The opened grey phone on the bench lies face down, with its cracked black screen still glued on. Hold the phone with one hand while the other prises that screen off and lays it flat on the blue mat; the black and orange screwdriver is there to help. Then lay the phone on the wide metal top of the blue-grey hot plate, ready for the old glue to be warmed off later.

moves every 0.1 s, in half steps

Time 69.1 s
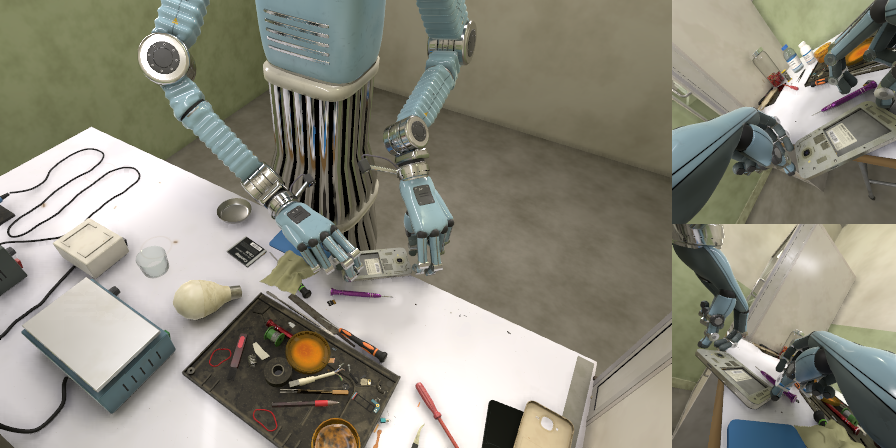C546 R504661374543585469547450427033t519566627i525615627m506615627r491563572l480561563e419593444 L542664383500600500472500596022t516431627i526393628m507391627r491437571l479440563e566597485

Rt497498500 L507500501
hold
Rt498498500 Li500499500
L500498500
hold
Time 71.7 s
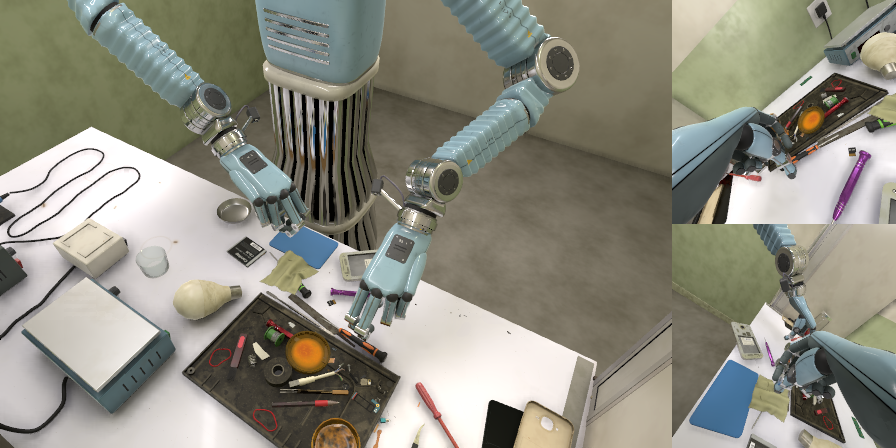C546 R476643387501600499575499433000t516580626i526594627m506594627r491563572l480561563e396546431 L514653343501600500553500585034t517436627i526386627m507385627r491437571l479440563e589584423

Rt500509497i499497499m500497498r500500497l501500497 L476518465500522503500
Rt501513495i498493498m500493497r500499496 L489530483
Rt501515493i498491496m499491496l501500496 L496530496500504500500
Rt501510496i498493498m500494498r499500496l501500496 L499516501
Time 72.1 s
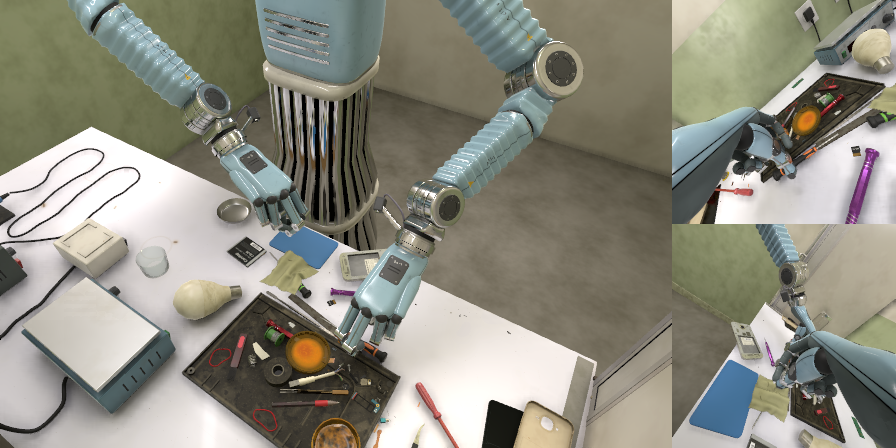C546 R476643387501600499574499433000t516586624i525592627m506592626r491562568l480561559e397546431 L512659339500600500559500581034t517436627i526386627m507385627r491437571l479440563e586583415

Rt500501500i500499500m500500501r499500496
Rt500502499m500499500r499500496l501500497
Rt500499500i501502501m500502501r500500496l500500497
Rm500502501r500502498l501500499
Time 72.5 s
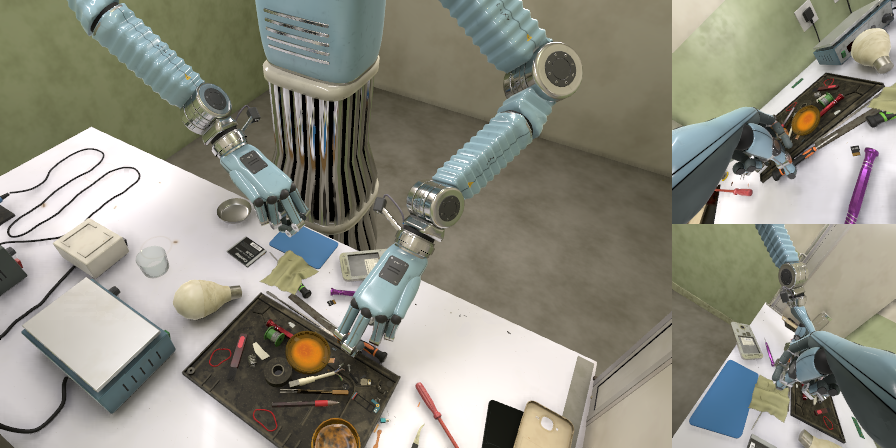C546 R476643387501600499574499433000t516584625i526594628m506593627r491562563l479561555e397546431 L512659339500600500559500581034t517436627i526386627m507385627r491437571l479440563e586583415

Rt500499500r500501503l501500503
Rr499501506l501500505
Rr499500506l501500505
Ri500499500r500500504l501500504
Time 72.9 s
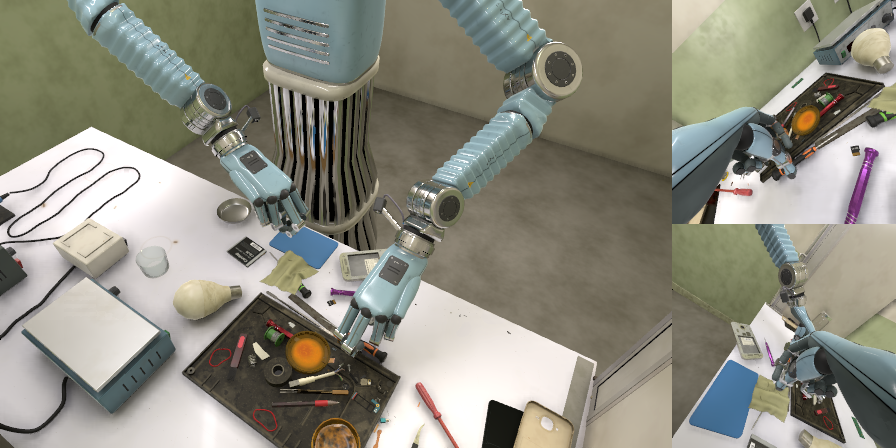C546 R476643387501600499574499433000t516583625i526594628m507594628r490563569l479561560e397546431 L512659339500600500559500581034t517436627i526386627m507385627r491437571l479440563e586583415

Rt501512495i498493497m499493497r500501500l501500500
Rt501518492i497489496m499489495r500500496l501500497
Rt500487503i499499499m500500499r499500500l501500500
Rm501502500r500500499l501500499
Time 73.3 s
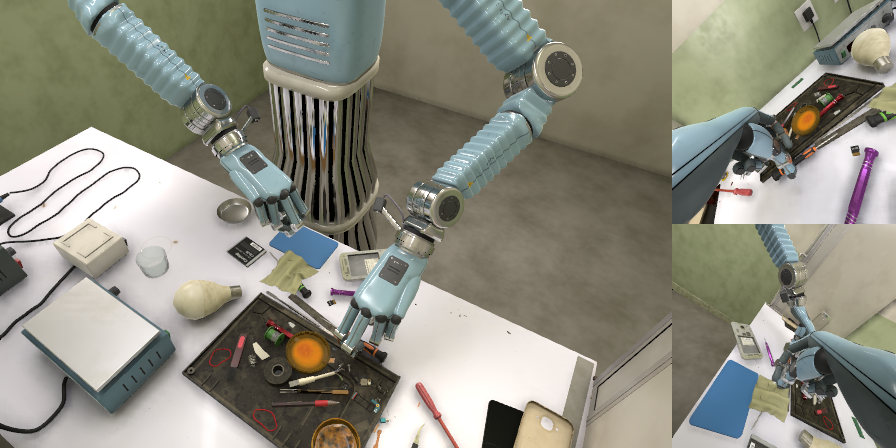C546 R476643387501600499574499433000t516582625i526592627m506592627r490563568l479561560e397546431 L512659339500600500559500581034t517436627i526386627m507385627r491437571l479440563e586583415

Rt500485504i500501500r500500499l501500499
Rr500500497l501500497
Rt500505499i499497499m499496499
Rt501514497i498492498m499492497r500500497l501500497
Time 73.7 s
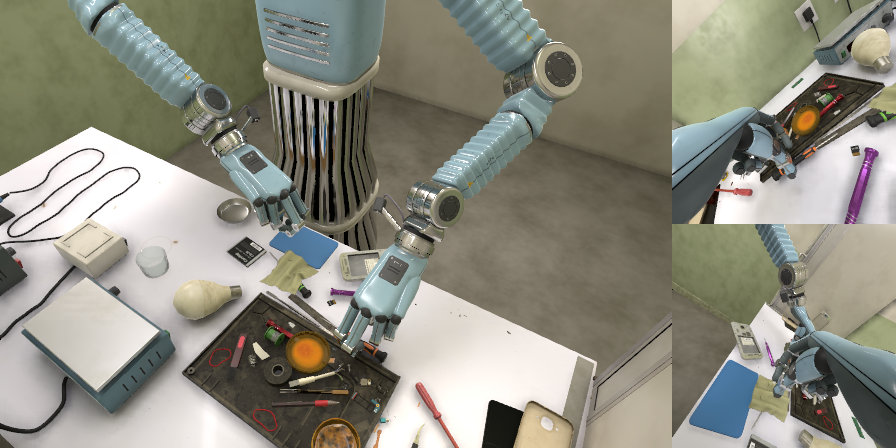C546 R476643387501600499574499433000t516574627i525591626m506592626r491563566l479561558e397546431 L512659339500600500559500581034t517436627i526386627m507385627r491437571l479440563e586583415

Rt501516496i497491497m499491497r500500496l501500497
Rl501500497
Rt501507496i499497499m500497499r499500496l500500497 L500502500
Rt501503497i501500500m500501501r499500496l500500497 L500514503
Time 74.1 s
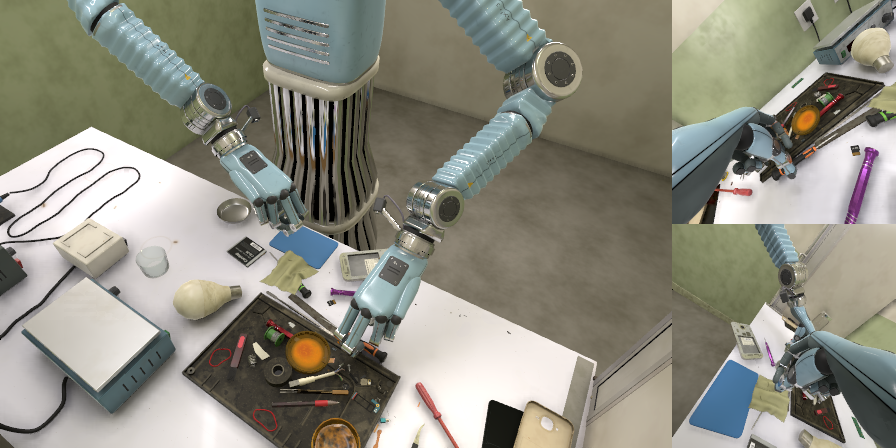C546 R476643387501600499574499433000t516580626i524589626m506588625r491562561l479561554e397546431 L512659339500600500559500581034t517436627i526386627m507385627r491437571l479440563e586583415

Rt500498498i501503501m501503501l500500497 L499526504
Rt500496500i501504502m501505502r500501497l500501497 L501524507
Rr500502499l500501499 L504516507
Rt500495502i501503501m500503502r500501513l502499511 L507510510
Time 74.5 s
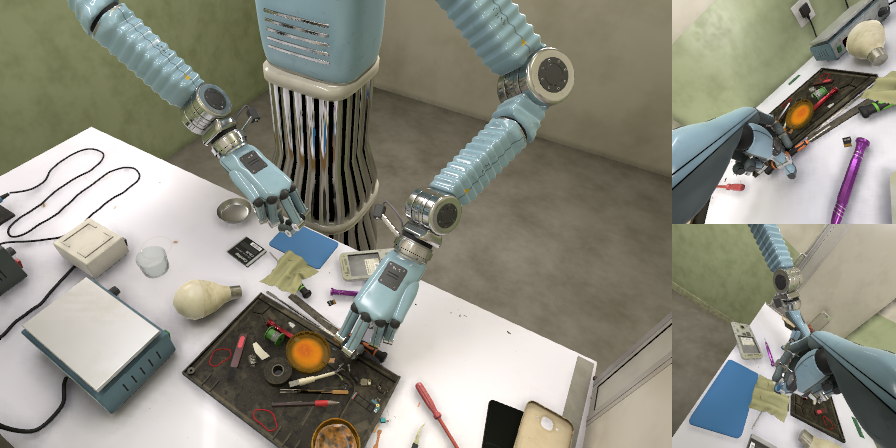C546 R476643387501600499574499433000t516576625i525593628m507593627r491563558l478562551e397546431 L513664341500600500559500581034t517436627i526386627m507385627r491437571l479440563e585586416

Rt500498501m500501501l502499512 L509508511
Ri500501500 L509506511
Rt500501501i500499500 L509504511
L507502513
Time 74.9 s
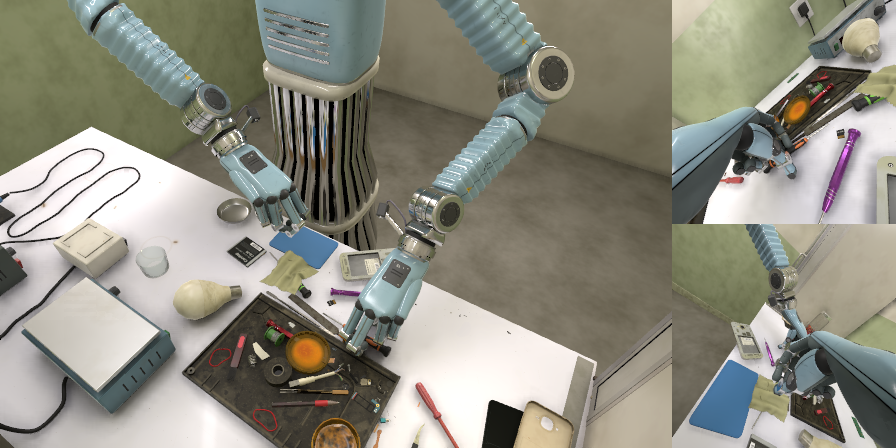C546 R476643387501600499574499433002t516575627i526594628m507593628r491563571l479561563e397546431 L515665343501600500559500581034t517436627i526386627m507385627r491437571l479440563e586586419

L507502513
Rt501500499i499497499m500497499r500500499l501500499
Rt501506497i498494498m499494497r500500496l501500496
Rt502512493i497491496m499491495
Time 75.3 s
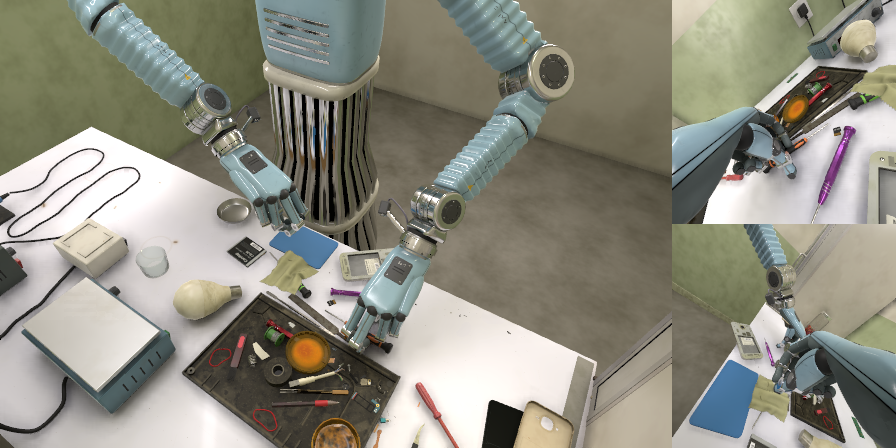C546 R476643387501600499574499433000t517578625i525589626m506589626r491563569l480561561e397546431 L515665344500600500559500581034t517436627i526386627m507385627r491437571l479440563e587586420

Rt501511493m499493496r500500496l501500496
Rt501508496i499496498m500496499r500500496l501500497 Lt500495500i500505500m500505500
Rt500497503i502505502m501506503r500500504l500500504 Lt500495501
Rt500496503 L499502499i500505500m500505500
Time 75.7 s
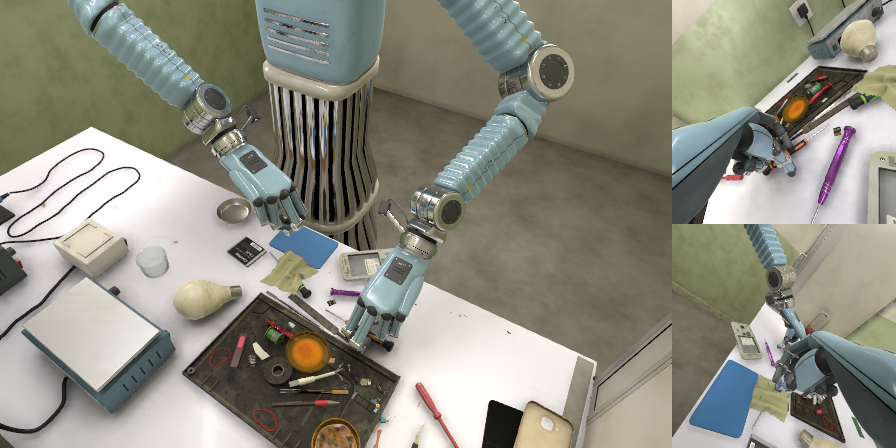C546 R476643387501600499574499433000t516579625i525591627m506590626r491563568l479561560e397546431 L515666344500600500559500581025t517431627i526390627m507389627r491437571l479440563e587586420

Rt499498502 L496502496t500494499i500505500m500505500
Rt500497501l501500501 L496500496i500505500m500505500
L497500494i500505500m500505500
L497500494i500505501m500505500
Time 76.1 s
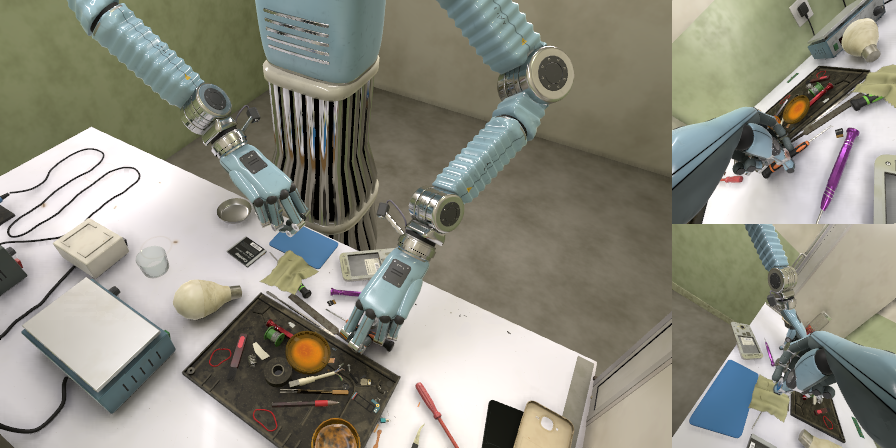C546 R476643387501600499574499433002t516575627i526594628m507593627r491563571l480561563e397546431 L514666343500600500559500581015t517427626i526395627m507395627r491437571l479440563e586586419

L496500496i500505500m500505500
L496500496i500505500m500505500
Lt499503501i500505500m500505500
Rt500499500i499498499m500498499 L499502499t500493499i499501500m500501500
